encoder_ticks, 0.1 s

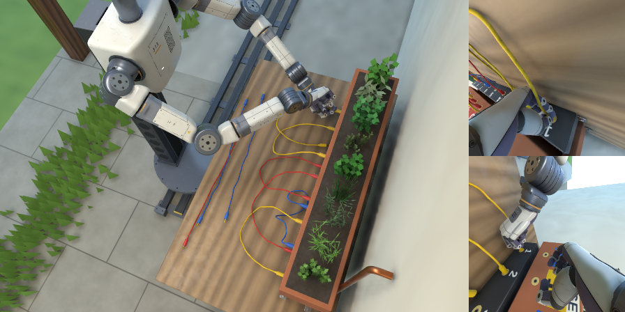R joints 54 4 -54 63 43 -41 -59, 721 73 171, 71 -4 -70, 6 100 0, 16, tips 17 25 106, 17 68 108, 6 43 74, -10 40 66, -21 39 60. L joints 47 28 -73 61 36 -11 -95, 735 165 42, 99 6 -15, 6 75 66, 0, tips 16 -46 123, 25 -51 125, 5 -49 122, -10 -41 60, -22 -40 55. Torso joints 780. Base. Camera 745 -737 1422, -23 37 -90, 94 32 -10
2660,2098,1435,2766,2538,1578,1377,16,17,25,106,17,68,108,6,43,74,-10,40,66,-21,39,60,2587,2369,1217,2746,2457,1923,968,0,16,-46,123,25,-51,125,5,-49,122,-10,-41,60,-22,-40,55,780,0,0,2048

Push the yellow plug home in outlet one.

2665,2092,1435,2744,2552,1586,1362,16,17,25,106,17,68,108,6,44,74,-10,40,66,-21,39,61,2622,2352,1168,2697,2502,1956,961,1,16,-49,122,23,-48,124,6,-51,123,-10,-41,61,-21,-40,56,779,0,0,2048
